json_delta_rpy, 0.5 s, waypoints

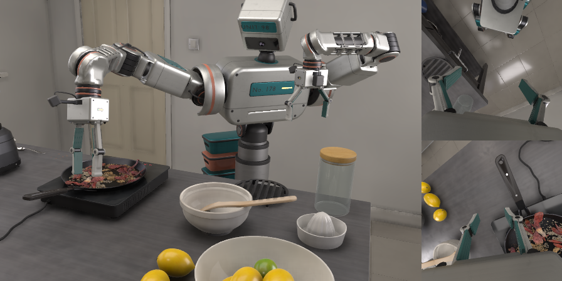R 557 -790 1014, 26 -12 -96, -85 -51 -17, 68. L 419 -11 1048, 0 0 -100, 0 100 0, 144. Camera 1548 -882 1387, -87 38 -29, 40 92 2

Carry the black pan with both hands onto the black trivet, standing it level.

{"right": {"position": {"x": -42.2, "y": -69.4, "z": -0.7}, "rotation": {"roll": -7.9, "pitch": 6.5, "yaw": 15.2}}, "left": {"position": {"x": 0.3, "y": -0.1, "z": 0.1}}}
